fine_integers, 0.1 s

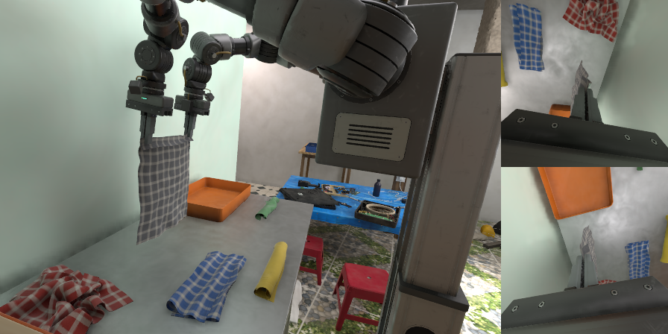R 623 -71 348, 12 2 -99, -98 -14 -12, 2. L 591 149 348, 12 1 -99, 98 14 13, 2. Base. Camera 34 686 452, 40 -89 -21, -90 -43 8
62347,-7114,34834,-23037,19950,-1243,246,59137,14946,34789,20021,23053,1421,245,0,0,0

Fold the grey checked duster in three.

64164,-6874,34838,-22829,19762,-1593,0,60978,15179,34846,19827,22830,1918,0,-6,0,-4
